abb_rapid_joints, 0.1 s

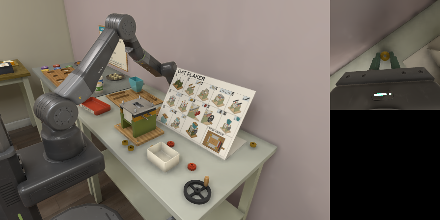R joints -10 58 68 -22 39 55, 749 9 888, 33 -18 -93, -49 -87 0, 27. Torso joints 477. Base. Camera -84 -776 1431, 59 66 -47, 76 -66 2
MoveAbsJ [-10.2,57.7,68.4,-22.3,38.5,55.4], vmax, fine, tool0;
g_MoveTo 26.5;
Set_torso [476.9];
Set_base [0.0,0.0,0.0];

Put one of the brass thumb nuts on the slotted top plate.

MoveAbsJ [-11.0,53.9,72.0,-19.8,38.8,48.7], vmax, fine, tool0;
g_MoveTo 0.0;
Set_base [-0.1,0.1,0.0];
